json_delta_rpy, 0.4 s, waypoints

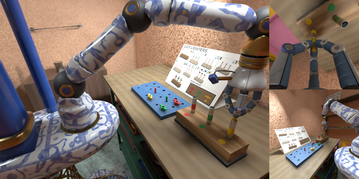R 526 -329 172, 1 0 -100, 86 51 1, 5, tips 0 -11 146, 9 4 146, -9 5 146. Base. Camera 102 -544 456, 33 83 -45, 92 -40 -6

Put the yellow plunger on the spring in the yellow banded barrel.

{"arm": {"position": {"x": -0.1, "y": -0.3, "z": -4.1}, "grip": 0.00, "thumb": {"thumb_x": 0.0, "thumb_y": 5.4, "thumb_z": -2.6}, "index": {"index_x": -7.5, "index_y": -4.4, "index_z": -4.5}, "middle": {"middle_x": 6.9, "middle_y": -4.7, "middle_z": -4.0}}, "base": {"forward": -0.2, "left": 0.1, "turn_left": 0.0}}
